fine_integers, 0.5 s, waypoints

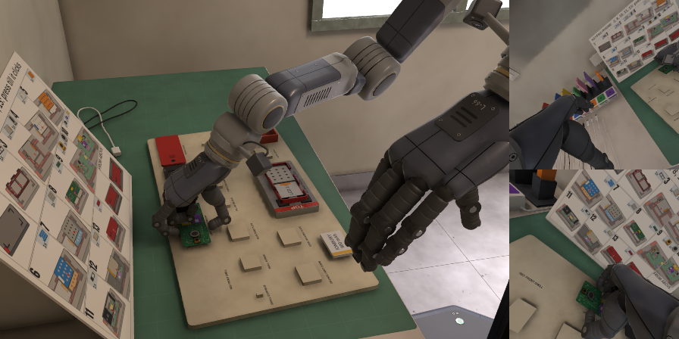R 639 -67 815, -2 -1 -100, 100 1 -2, 29, tips 16 16 107, 16 77 107, 6 43 74, -10 40 66, -21 39 59. L 477 261 1049, 0 0 -100, -100 0 0, 96, tips 15 12 123, 21 -106 124, 4 -106 125, -13 -107 122, -28 -104 102. Base. Camera 720 571 1350, -23 -81 -54, -96 27 0
63946,-6728,81498,-22014,-22277,276,2945,1599,1592,10703,1635,7733,10744,620,4341,7399,-1011,4030,6618,-2128,3945,5913,47743,26065,104905,22194,-22163,7,9600,1502,1200,12308,2111,-10567,12423,401,-10620,12530,-1256,-10690,12154,-2816,-10437,10222,0,0,0

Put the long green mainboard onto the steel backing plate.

63930,-6762,81123,-22012,-22295,263,2364,1599,2042,10603,1635,7283,10744,622,4341,7409,-1018,4039,6561,-2096,3936,5910,47726,26054,104921,22195,-22166,12,9600,1501,1199,12308,2112,-10567,12423,401,-10620,12530,-1257,-10690,12154,-2817,-10436,10223,12,6,2
